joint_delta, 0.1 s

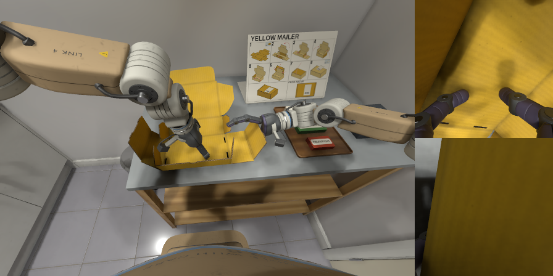R joints 71 45 -93 78 -20 54 49, 433 -119 895, -7 97 -23, -2 23 97, 86, tips 0 -52 146, 0 51 147. L joints 107 1 -108 95 -57 3 39, 398 -5 872, 15 -24 -96, 84 54 0, 35, tips 0 26 146, 0 -26 146. Torso joints 442. Base. Head -5 52. Camera 103 -8 1304, 62 -5 -79, -8 -100 0

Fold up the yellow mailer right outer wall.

R479533526550514452519499t500501501i500500500 L491499494497505491497501t500500499i500500500 B500500500
